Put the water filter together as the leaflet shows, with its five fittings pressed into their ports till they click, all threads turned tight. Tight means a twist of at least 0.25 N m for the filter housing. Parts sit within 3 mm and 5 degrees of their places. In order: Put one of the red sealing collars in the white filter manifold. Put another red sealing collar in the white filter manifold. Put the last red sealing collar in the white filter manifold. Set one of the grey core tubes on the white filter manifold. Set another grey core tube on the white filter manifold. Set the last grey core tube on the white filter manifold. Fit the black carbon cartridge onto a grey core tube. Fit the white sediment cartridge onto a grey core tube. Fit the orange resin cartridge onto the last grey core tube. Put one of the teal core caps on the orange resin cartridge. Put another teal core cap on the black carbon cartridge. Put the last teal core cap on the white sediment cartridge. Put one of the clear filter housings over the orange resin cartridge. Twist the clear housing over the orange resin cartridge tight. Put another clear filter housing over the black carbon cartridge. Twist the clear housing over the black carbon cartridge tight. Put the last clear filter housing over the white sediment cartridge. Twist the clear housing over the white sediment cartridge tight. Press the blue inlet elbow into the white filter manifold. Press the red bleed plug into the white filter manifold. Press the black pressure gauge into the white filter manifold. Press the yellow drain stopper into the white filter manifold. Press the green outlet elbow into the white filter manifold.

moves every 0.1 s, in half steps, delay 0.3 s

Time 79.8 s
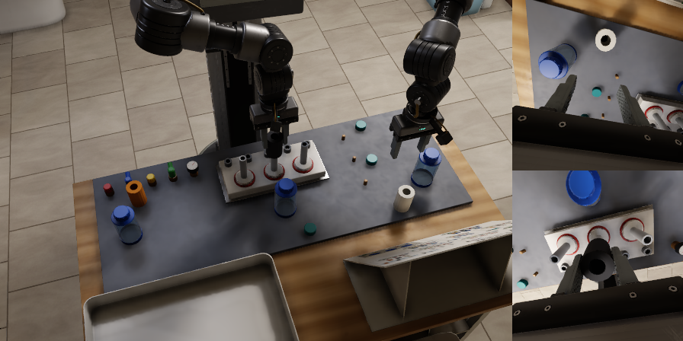C554 R510758459502600491403500474041e454664461 L593757449500600500403500474062e614664502

hold
hold
R500518500
R500538500
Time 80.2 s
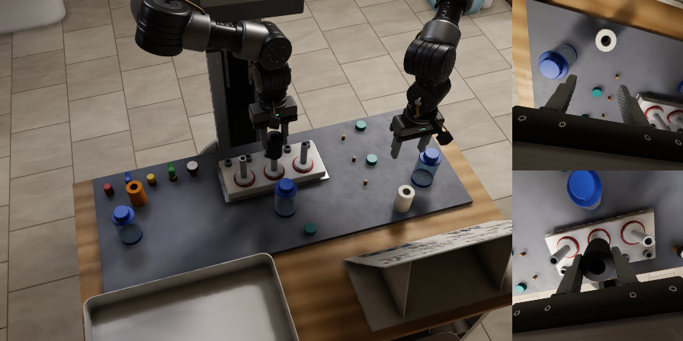C554 R510759459504599486403500474041e454664461 L593757449500600500403500474062e614664502

R500550500
R500552500
R500552500
R499550502
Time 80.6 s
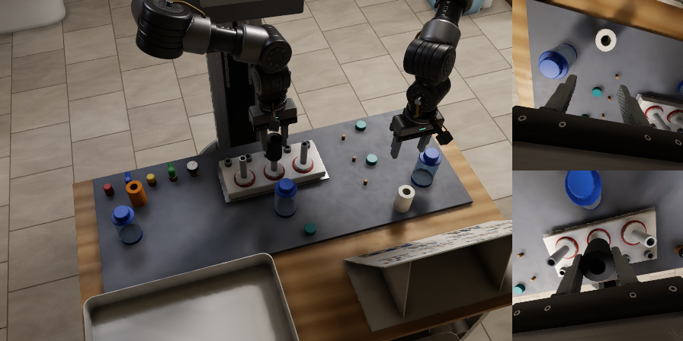C554 R510764460503599487403500474041e454669460 L593757449500600500403500474062e614664502

R499542502e506522501
R499530502e506516501
R500514500
hold
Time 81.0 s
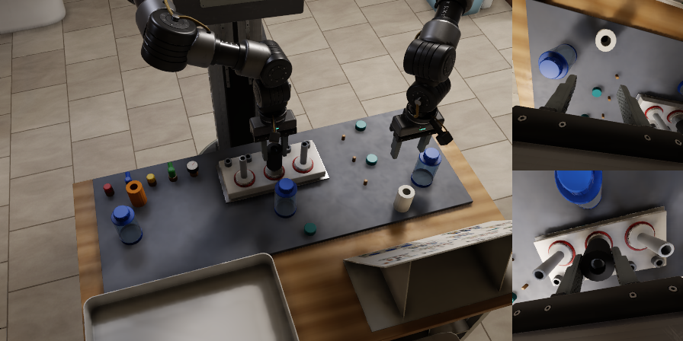C554 R510773459503599487403500474041e455675460 L593757449500600500403500474062e614664502

hold
hold
hold
R500500500500500500514
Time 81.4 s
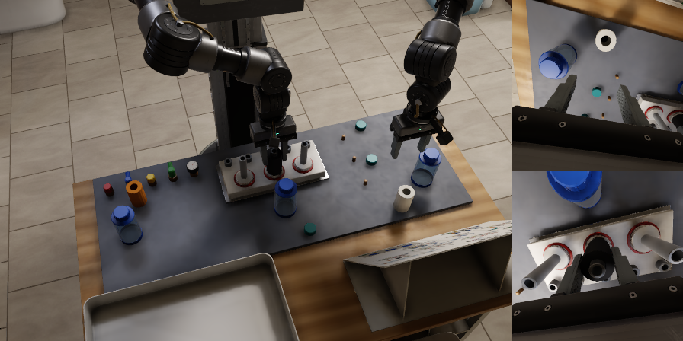C554 R510777459504599486403500474041e456677460 L593757449500600500403500474062e614663501

hold
hold
hold
hold
hold
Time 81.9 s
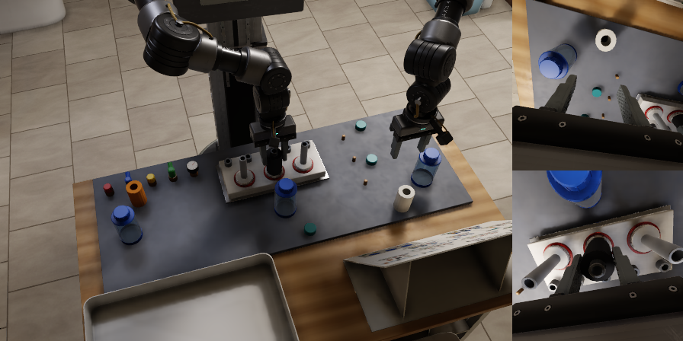C554 R510777459504599486403500474051e456677460 L593757449500600500403500474062e614663501

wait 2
R500474500 L503510488496508498500
R500450500 L507522475492518499500
R500428500 L509542460488528497500
R494428499500500500506 L509558454487534499500
R468432493502500501500 L510568452486536498500
